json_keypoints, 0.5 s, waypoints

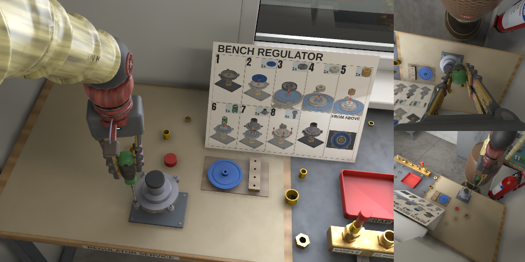R 405 -11 259, 0 0 -100, -16 99 0, 30. Camera -37 -179 950, 61 4 -79, 7 -100 1
{"arm": {"points": [405.2, -11.8, 379.0, 409.5, -36.2, 259.0, 401.3, 13.4, 259.1]}}

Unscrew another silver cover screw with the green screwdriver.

{"arm": {"points": [404.4, -11.3, 377.6, 425.4, -15.2, 257.8, 385.0, -8.0, 257.5]}}
